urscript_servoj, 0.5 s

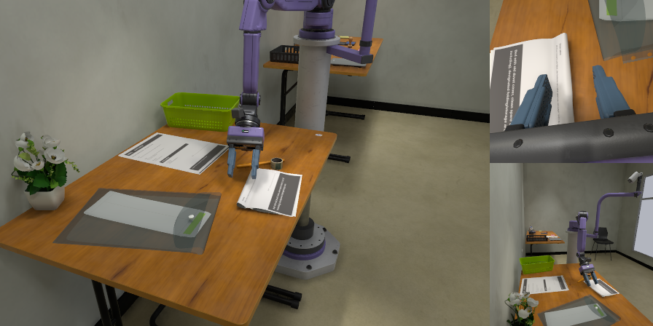R joints -56 30 81 97 146 44 2, 451 391 53, 37 62 -69, 86 -52 0, 51. Camera 775 1186 526, -34 -82 -46, -92 39 0
servoj([-0.9826, 0.5256, 1.4117, 1.6865, 2.5453, 0.7719, 0.0355])
rq_move(116)

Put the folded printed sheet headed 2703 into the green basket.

servoj([-0.9258, 0.4204, 1.5320, 1.6089, 2.6675, 0.8090, 0.0036])
rq_move(151)
